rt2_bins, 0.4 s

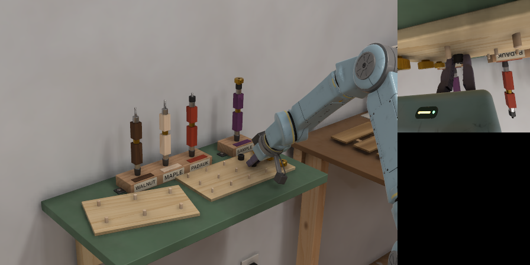R 697 -217 905, 66 0 -75, 0 100 -1, 17. Base. Camera -317 831 1598, 70 -60 -39, -64 -77 1

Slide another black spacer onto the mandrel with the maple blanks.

0 128 129 137 128 128 128 224 128 128 128
